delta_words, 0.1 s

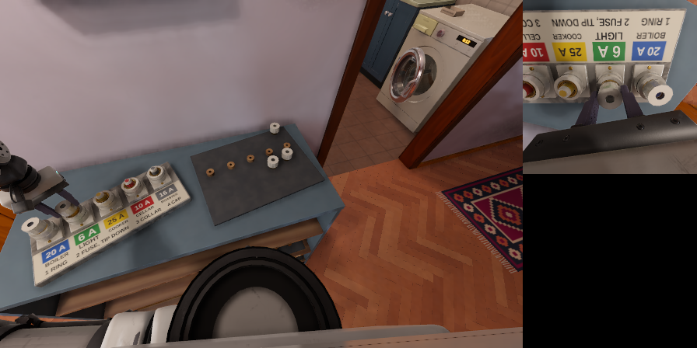R -553 527 275, 0 100 0, -65 0 -76, 39. Base. Camera 1422, 0 80 60, 100 0 0

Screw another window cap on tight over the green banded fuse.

R down 3 cw 8 open 15
